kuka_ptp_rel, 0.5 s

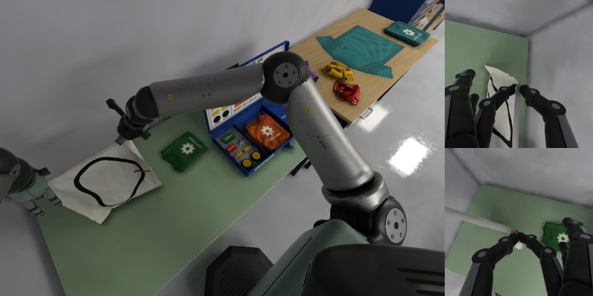R joints 123 5 -125 77 -42 12 -119, 726 45 472, 51 25 -82, 36 -93 -6, 0, tips 0 -9 145, 23 78 145, 0 3 148, -23 77 145. L joints 124 33 -126 81 -68 -1 -45, 729 335 477, 48 23 -84, 87 -6 49, 0, tips 0 10 146, 23 -78 145, 0 -7 148, -23 -77 145. Torso joints 900. Base. Camera 216 70 1053, 38 -36 -85, -66 -75 3

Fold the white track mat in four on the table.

R: PTP_REL {A1 0.28, A2 0.84, A3 0.55, A4 4.10, A5 -1.07, A6 -1.21, A7 1.77}
L: PTP_REL {A1 0.18, A2 2.17, A3 0.24, A4 4.87, A5 -1.07, A6 -1.23, A7 2.08}
